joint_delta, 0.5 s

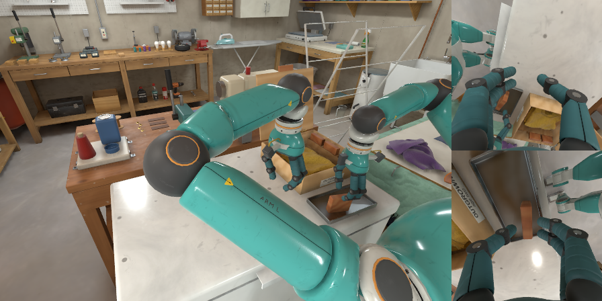R joints 135 58 -77 128 -67 86 115, 349 -59 938, 1 -1 -100, -96 28 -1, 34, tips 0 -26 145, 12 25 146, -12 25 147. L joints 151 78 -87 120 -54 93 92, 383 160 1030, 0 -1 -100, 95 30 -1, 34, tips 0 26 146, 12 -25 146, -12 -25 147. Torso joints 356. Base. Camera -3 492 1424, 77 -35 -53, -42 -91 0

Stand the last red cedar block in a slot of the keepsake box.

R492498495506489494504501t500500500i500500500m500500500 L500500500500500500500499t500500500i500500500m500500500 B500500500
